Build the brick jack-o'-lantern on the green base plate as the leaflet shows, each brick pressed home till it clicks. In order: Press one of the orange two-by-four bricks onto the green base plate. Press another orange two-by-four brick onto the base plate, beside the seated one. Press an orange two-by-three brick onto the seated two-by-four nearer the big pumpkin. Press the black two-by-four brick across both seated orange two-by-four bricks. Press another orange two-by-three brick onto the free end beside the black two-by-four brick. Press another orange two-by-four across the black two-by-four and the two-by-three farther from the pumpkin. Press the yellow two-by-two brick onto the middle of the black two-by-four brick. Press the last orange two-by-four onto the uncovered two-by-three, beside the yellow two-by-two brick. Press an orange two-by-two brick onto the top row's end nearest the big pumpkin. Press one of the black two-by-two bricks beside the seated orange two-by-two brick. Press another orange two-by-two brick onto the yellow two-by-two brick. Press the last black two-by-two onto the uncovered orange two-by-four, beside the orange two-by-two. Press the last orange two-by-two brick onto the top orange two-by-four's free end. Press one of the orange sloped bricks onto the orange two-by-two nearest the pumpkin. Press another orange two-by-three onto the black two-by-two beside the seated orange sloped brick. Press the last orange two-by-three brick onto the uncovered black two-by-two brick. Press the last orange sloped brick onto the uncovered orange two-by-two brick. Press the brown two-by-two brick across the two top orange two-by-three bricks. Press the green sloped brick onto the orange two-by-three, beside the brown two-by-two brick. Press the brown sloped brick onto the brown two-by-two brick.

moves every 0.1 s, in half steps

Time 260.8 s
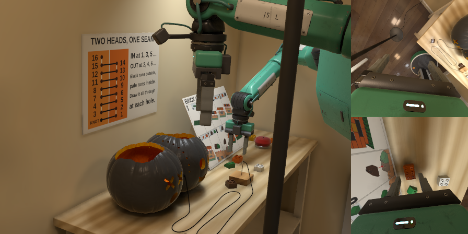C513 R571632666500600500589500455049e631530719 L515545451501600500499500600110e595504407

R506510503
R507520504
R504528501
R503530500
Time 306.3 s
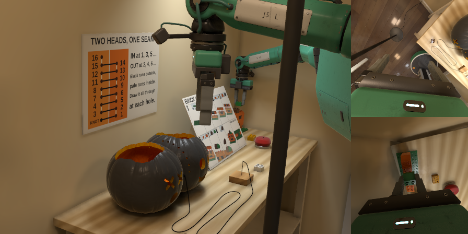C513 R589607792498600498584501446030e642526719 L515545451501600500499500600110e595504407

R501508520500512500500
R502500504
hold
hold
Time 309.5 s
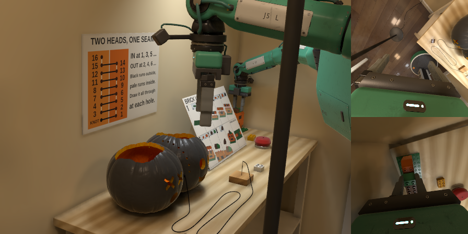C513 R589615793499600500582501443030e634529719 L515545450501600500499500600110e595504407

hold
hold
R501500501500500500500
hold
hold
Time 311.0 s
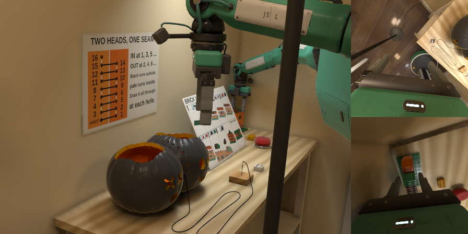C513 R588615794499600499582500443049e635529719 L515545451501600500499500600110e595504407

R503496497
R504498496
R504486496
R504464496
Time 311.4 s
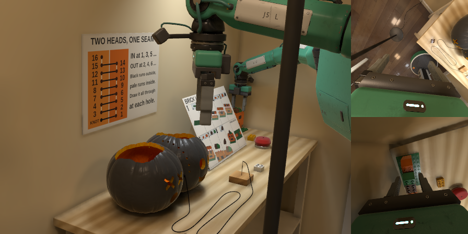C513 R589613793499600499582500443049e636528719 L515545451501600500499500600110e595504407

R509458470497500500500
R521466433497498500500
R532478409500496500500
R538490399501494501500
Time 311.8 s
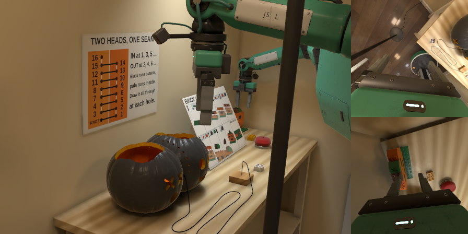C513 R593607779499600499583500445049e653522718 L515545451501600500499500600110e595504407

R535500397499492501500e591476478
R529506394499492501500
R517508393499492499500
R505506391499492499500
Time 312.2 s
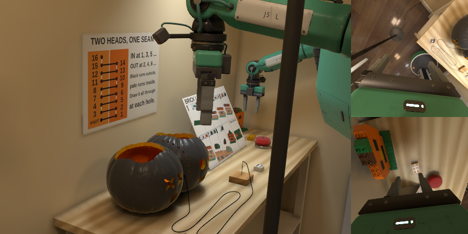C513 R598609756499600500587500450049e670516713 L515545451501600500499500600110e595504407

R491506389499492501500e528484488
R484506390497492500500e518494492
R477504392497492500500
R476504393499492499500
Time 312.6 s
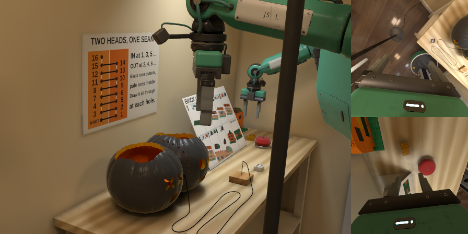C513 R594610732499600499589500455049e675513711 L515545451501600500499500600110e595504407

R473506394500494500500
R470506394499494501500e482506508
R472504395499492501500e478512509
R470504397499492501500e469510513
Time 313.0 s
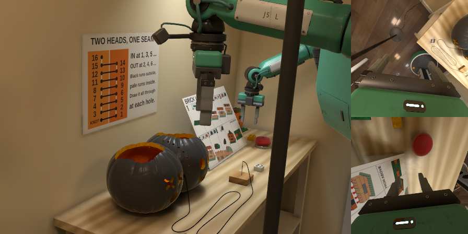C513 R588611709499600500592501460049e672513712 L515545451501600500499500600110e595504407

R470504397497492500500e460516514
R470504397499492499500e454520518
R472506395500492500500
R472504395499492501500
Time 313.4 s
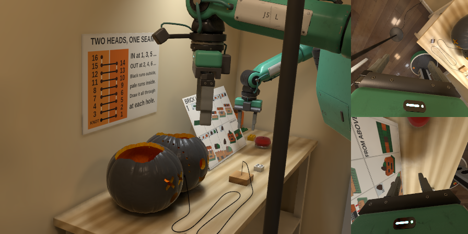C513 R581613686499600499594500466049e662517716 L515545451501600500499500600110e595504407

R472504395500492500500
R470504397500492500500
R470506397499492501500
R472504395499492501500
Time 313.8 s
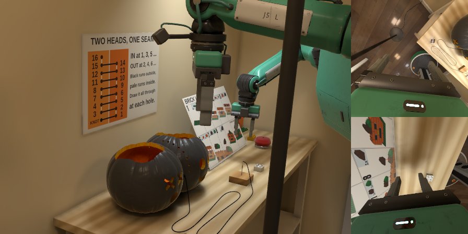C513 R574614663499600499596501472049e644524719 L515545451501600500499500600110e595504407

R472504395500492500500
R472504395499492499500
R470504397499492499500
R472504395499492501500e377546471
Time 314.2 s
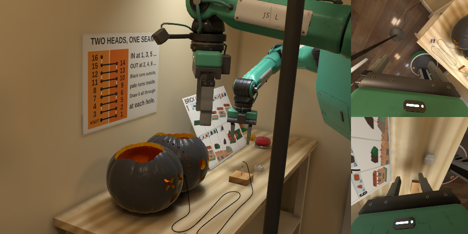C513 R568615640500600499598500478049e619535717 L515545451501600500499500600110e595504407

R473504396499494501500e377544460
R470504397500494500500e375540453
R472504395500492500500
R473504396499492501500
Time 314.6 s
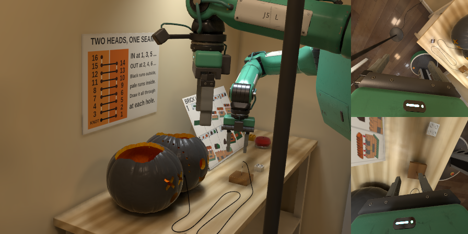C513 R561616617500600499599500483049e592544707 L515545451501600500499500600110e595504407

R473504396499492501500
R472504398500492500500
R472504398500492500500
R473504396499492501500e414522407
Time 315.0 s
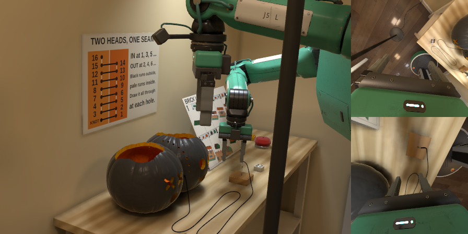C513 R554617595500600500599500489049e570553689 L515545450501600500499500600110e595504407

R472504398499492501500e422518404
R469504398499492501500
R465506400500492500500
R463508401500492500500
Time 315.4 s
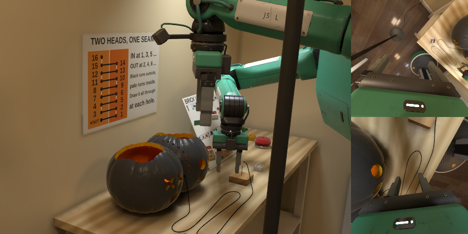C513 R547619572500600500600500495049e555557667 L515545450501600500499500600110e595504407

R462508403499492501500
R459508405499492501500
R470506432
R488502472499498501500
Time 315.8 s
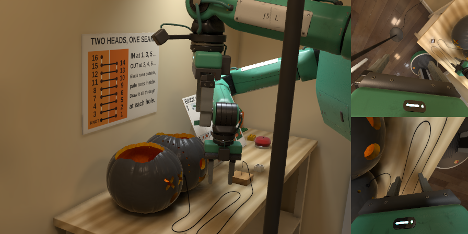C513 R539621554500600500600500500049e547559647 L515546450501600500499500600110e595504407

R499500499
hold
hold
hold
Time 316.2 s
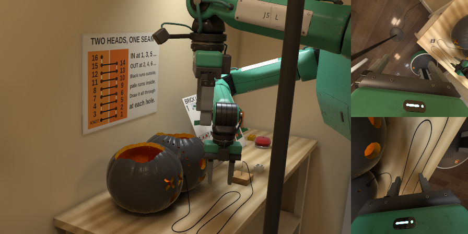C513 R539621554499600500600501500049e547559647 L515545450501600500499500600110e595504407

hold
R502500504
R500500506
hold
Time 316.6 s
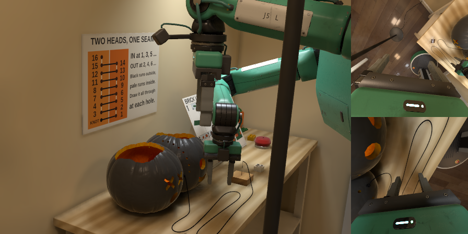C513 R539621555499600500600501500049e547559647 L515545450501600500499500600110e595504406

hold
hold
R481504461500496500500
R460512422500494500500
R449514407500492500500
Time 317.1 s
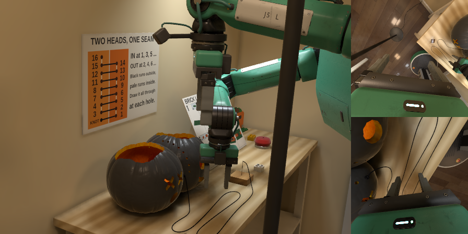C513 R534623546500600500600500503049e545560638 L515545451501600500499500600110e595504407

R447514407500492500500
R448512409499492501500
R448512412499492501500
R448514412499492501500
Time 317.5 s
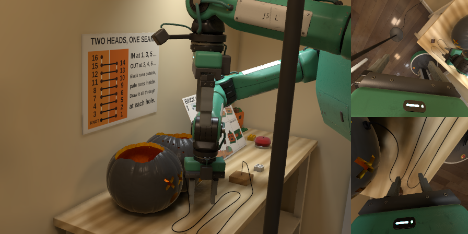C513 R522626526500600500600500509049e543560616 L515545450501600500499500600110e595504407

R448516412499492501500
R453518418499492501500
R459518430500492503500
R470518450500492503500
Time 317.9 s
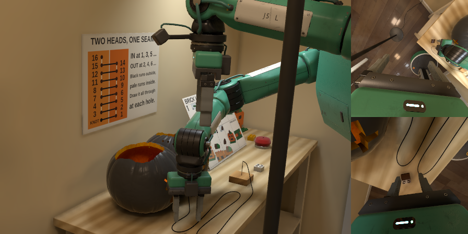C513 R512630508501600500599499515049e547560593 L515545450501600500499500600110e595504407

R482518467499494501500
R489510485499496501500
R497502497
hold
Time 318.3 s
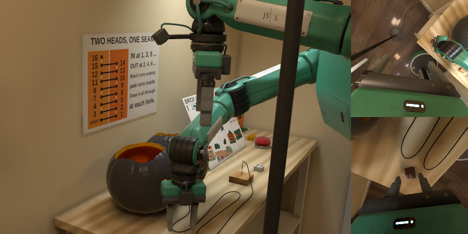C513 R509633503500600500598500518049e549560585 L515545450501600500499500600110e595504407

hold
hold
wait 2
R503496503
hold
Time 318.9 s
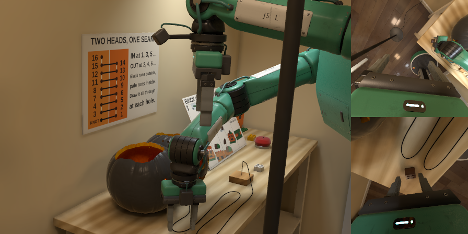C513 R509633503500600500598500518049e549560585 L515545450501600500499500600110e595504407

hold
hold
R504506504
R506516505499502501500
R506524505
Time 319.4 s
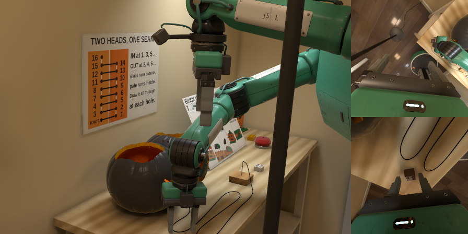C513 R509636503499600500599501517049e549561586 L515545450501600500499500600110e595504407

R504528504500500500500
R503522503
R501512501
R501504501
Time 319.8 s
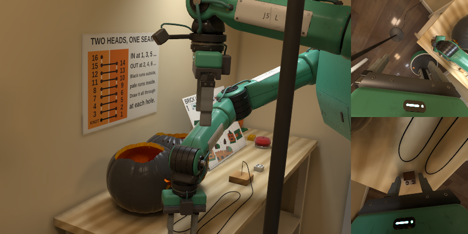C513 R509640503500600500598500517049e551563585 L515545450501600500499500600110e595504407

hold
hold
R503498503500500500460
R503498503500500500460
R503498503500500500461
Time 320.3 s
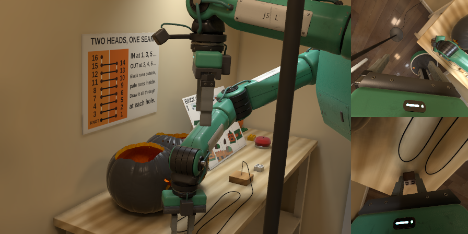C513 R509640503500600500598500517031e551563584 L515545450501600500499500600110e595504407

hold
hold
hold
R501488501
R502478504
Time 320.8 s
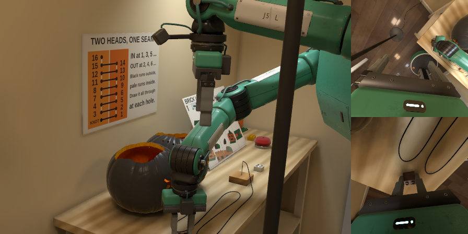C513 R509639503500600500598500517030e551563585 L515545450501600500499500600110e595504407

R508466512
R517456526
R530448550
R543442572
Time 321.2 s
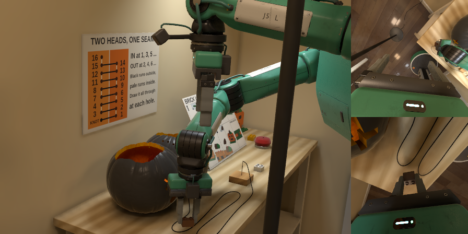C513 R514629511499600500598501518030e546560596 L515545450501600500499500600110e595504407

R547444584
R552448588
R552454591e493492599
R549460591501504499500
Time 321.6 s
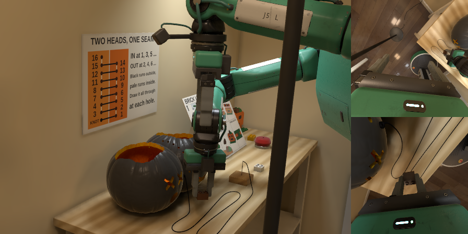C513 R525619531499600500599501517030e542556619 L515545450501600500499500600110e595504407

R543468586501516499500
R539474582500530500500
R538480589499542499500
R540482599500550497500
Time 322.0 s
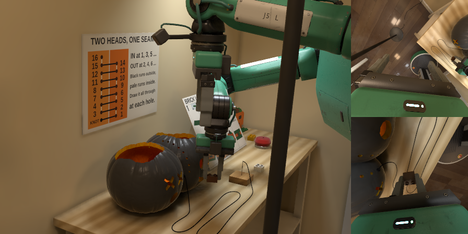C513 R533614550499600499600501492030e544555640 L515545450501600500499500600110e595504407

R540486604501552499500
R538490606501552499500
R534494608500554500500
R533496609500554500500
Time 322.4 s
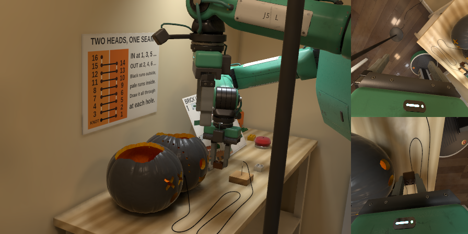C513 R541612573498600499589501454030e552556662 L515545450501600500499500600110e595504406

R534496608500552497500
R534496608501552499500
R534496608500554500500
R534496608500552500500
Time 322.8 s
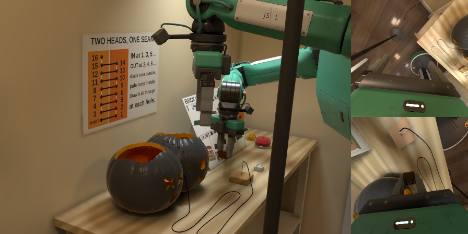C513 R548611596499600499563500422030e567555684 L515545450501600500499500600110e595504406

R534496608500552500500
R534496608500552500500
R534496608501552499500
R534496608503552500500e599456569
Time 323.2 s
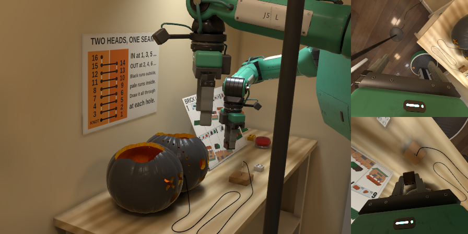C513 R555610620499600500528500404030e589550703 L515545451501600500499500600110e595504406

R534496608501552501500
R536496606500552500500
R536496606500552500500
R536496606500552500500
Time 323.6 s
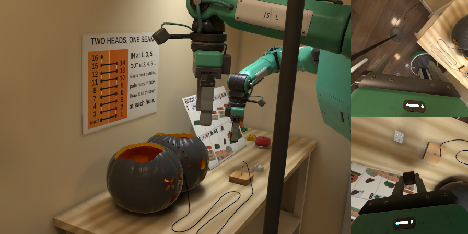C513 R563610643499600501487500401030e614539716 L515545451501600500499500600110e595504407

R533494606500550500500
R533494606503550500500
R536496606503552500500
R536496606501552501500
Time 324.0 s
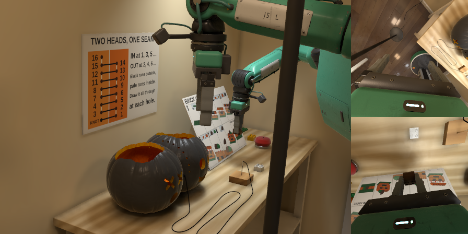C513 R570609667499600502450501413030e637525719 L515545451501600500499500600110e595504407

R536496606500552500500
R534494608500552500500e576462488
R534494605501552501500
R534494605501552501500
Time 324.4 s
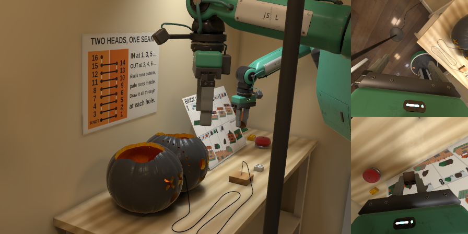C513 R577608690499600502420501440030e656515717 L515545451501600500499500600110e595504407

R536496606501552499500
R534494605501552499500
R534494605501552501500e536484487
R537496605501552501500e532490489
